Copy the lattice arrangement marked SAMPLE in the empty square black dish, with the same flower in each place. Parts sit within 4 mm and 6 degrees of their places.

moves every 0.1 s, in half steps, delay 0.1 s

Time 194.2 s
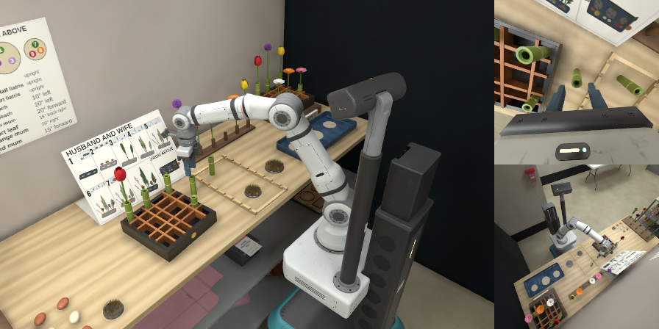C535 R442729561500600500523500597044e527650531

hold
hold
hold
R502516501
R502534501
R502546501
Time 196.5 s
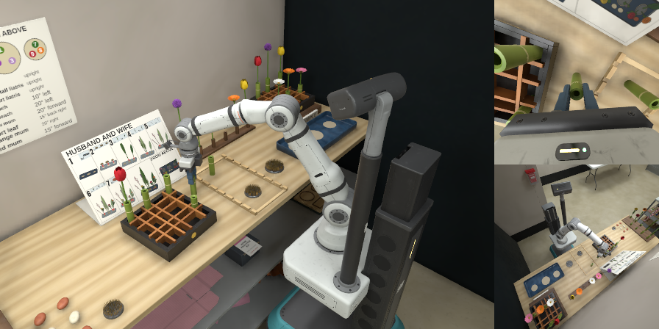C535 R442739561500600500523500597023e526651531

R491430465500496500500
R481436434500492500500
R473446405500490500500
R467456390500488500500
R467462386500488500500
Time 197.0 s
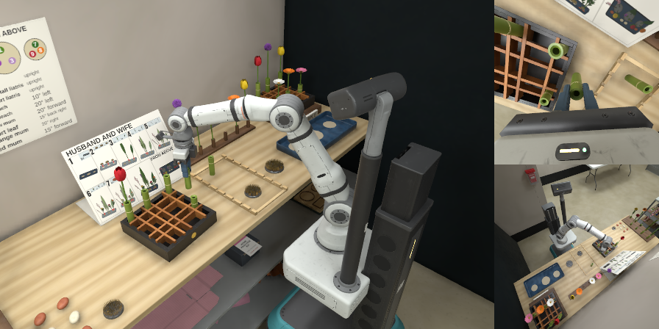C535 R437722543500600501516499599023e527649524

R465468385497488501500
R463474385497488501500
R461480384498486499500
R459484383500486500500
R457488383500488500500
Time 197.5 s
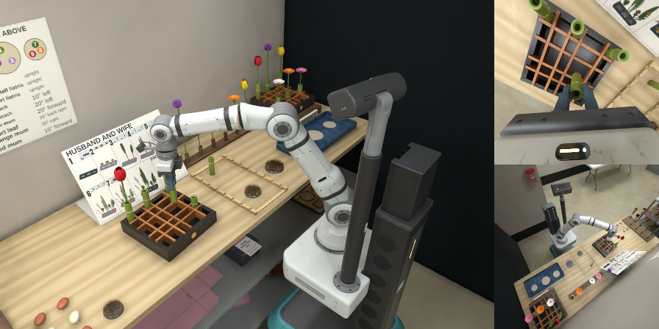C535 R427715514500600500505500600023e520653513

R460496388499488502500
R464518404498490499500
R473538427498492499500
R483546458
R494538481499498502500
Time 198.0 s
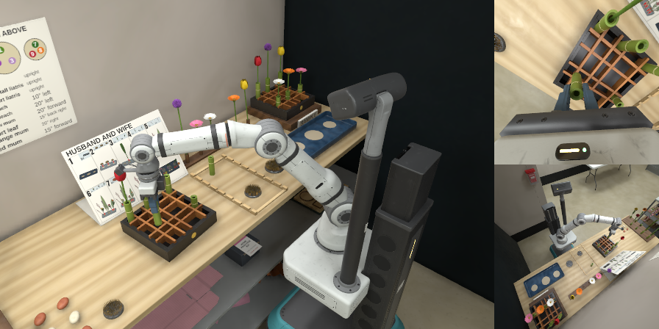C535 R419721492501600500497500600023e511660504

R499522497
hold
hold
hold
hold
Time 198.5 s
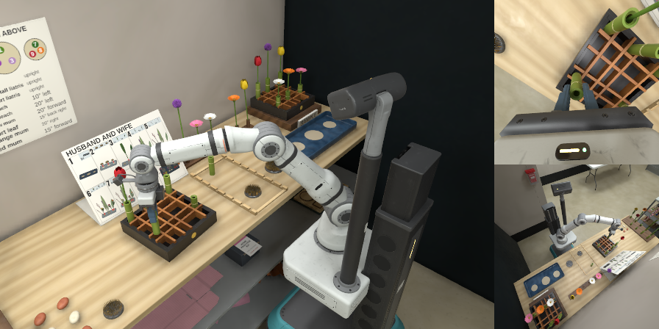C535 R419724491500600500497500600023e511660504

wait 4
R499508502
R497514501501500498500
R497518501
R500516500
R502518501
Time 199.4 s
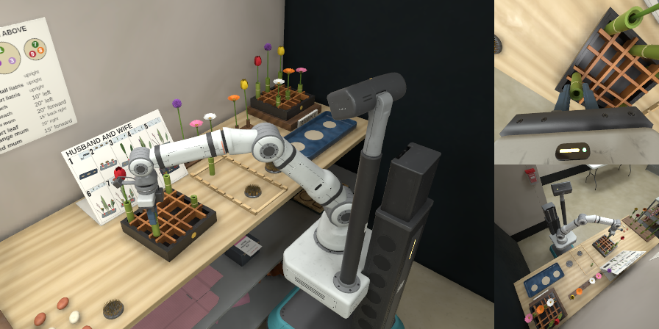C535 R418727492501600500497500600023e510661504

R500520500
R500520500
R500514500
R500506500
hold
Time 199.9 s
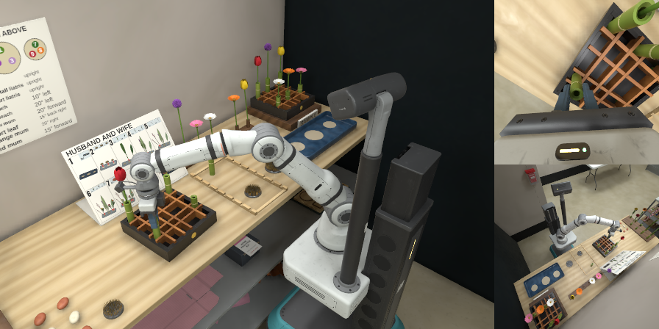C535 R418731492501600500497500600023e510661504

hold
hold
R501518498
R501536498
R501542498
R500530500
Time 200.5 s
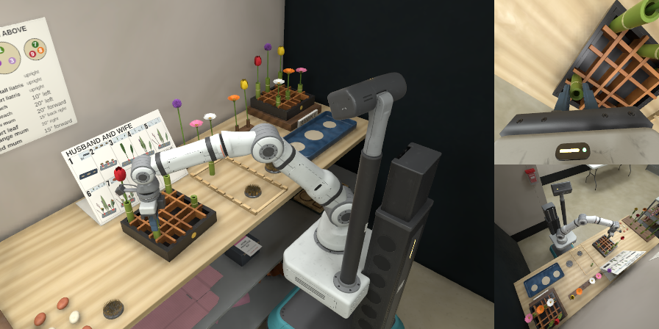C535 R418736491501600500497500600023e509662504

R500516500
R500508500500500500513
hold
hold
R500500500
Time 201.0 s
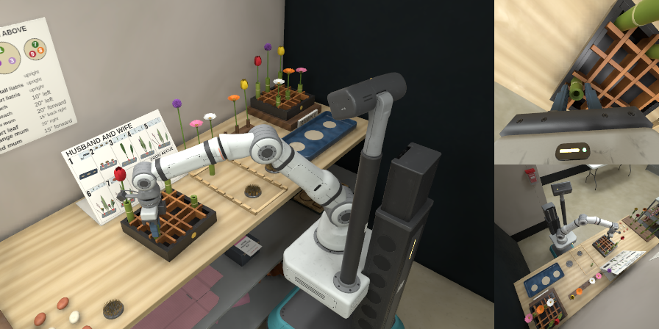C535 R418739491501600500497500600036e509663504

hold
hold
R500474500
R501446503500500500508
R504426508
R510428520500504500500
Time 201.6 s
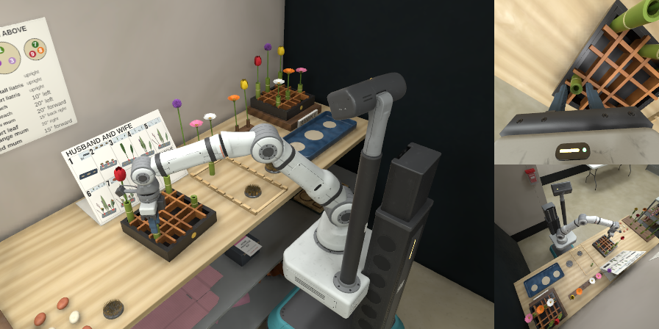C535 R419730492501600500497500600037e510661504

R522450557500508500500
R535472591500514500500
R544490614500516500500
R546498619500518500500
R548500621500518500500
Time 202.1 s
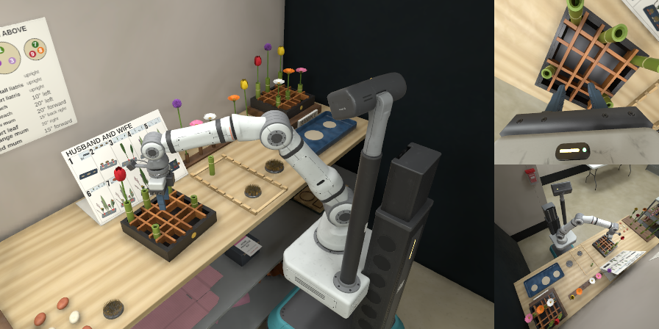C535 R429723517500600500510500599044e520653514

R548500621502518501500
R548500621502518501500
R548500621500518500500
R547502623500518500500
R546502621503518499500
